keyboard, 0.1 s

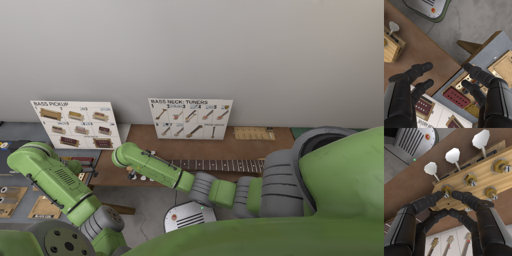R -210 722 237, 10 98 18, -86 -1 51, 14, tips 18 -16 146, 18 14 146, -18 7 143, -18 -7 143. L -490 661 156, 1 100 0, -78 0 -63, 55, tips 19 36 147, 18 -36 147, -18 -36 147, -18 35 147. Base. Head -16 57. Camera 795, 0 84 54, 100 0 0

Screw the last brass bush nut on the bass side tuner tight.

R> a3 r2 w1 q12 z5 thumb 0 -2 0 index 0 3 0 middle 0 4 1 ring 0 -5 1 L> x1
